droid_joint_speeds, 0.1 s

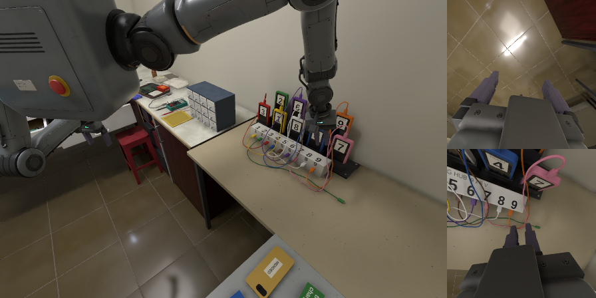R joints 17 114 -69 102 -31 -3 101, 219 -725 201, 11 -28 -95, -20 -95 26, 18. L joints -31 -2 8 129 15 -98 -22, 247 304 85, 0 0 -100, 0 -100 0, 94. Torso joints 488. Base. Camera -455 -503 672, 76 18 -62, 19 -98 -5

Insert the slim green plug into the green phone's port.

[-0.21, -0.05, 0.03, -0.03, -0.18, -0.06, -0.43, 0.80, 0.00, 0.00, 0.00, 0.00, 0.00, 0.00, 0.00, 0.00, 0.000, 0.000, 0.000, 0.00]
